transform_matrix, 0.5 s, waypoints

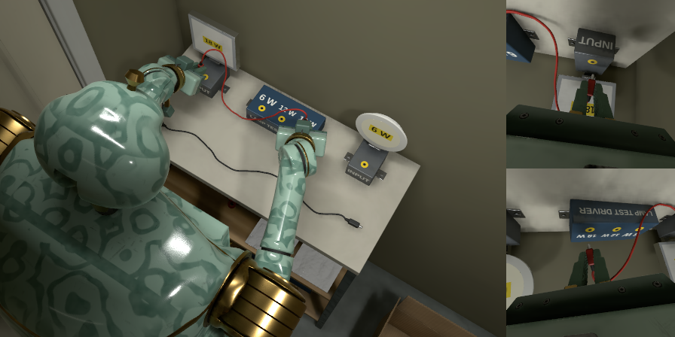R 529 -58 971, 72 28 -64, -38 92 -3, 12. L 533 256 968, 77 1 -64, 2 100 5, 12. Base. Camera -103 -314 2166, 36 23 -91, 54 -84 0
right matrix: -0.583 -0.381 0.718 0.529 -0.265 0.924 0.275 -0.058 -0.768 -0.030 -0.639 0.971; gripper: 0.012
left matrix: -0.643 0.023 0.766 0.533 0.052 0.999 0.014 0.256 -0.764 0.049 -0.643 0.968; gripper: 0.012
base: 0.000 0.000 0.000

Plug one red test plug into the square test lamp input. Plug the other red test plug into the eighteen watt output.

right matrix: -0.565 -0.348 0.748 0.540 -0.203 0.938 0.283 -0.051 -0.800 0.008 -0.600 0.956; gripper: 0.000
left matrix: -0.609 -0.031 0.792 0.543 -0.014 1.000 0.028 0.255 -0.793 0.006 -0.610 0.954; gripper: 0.000
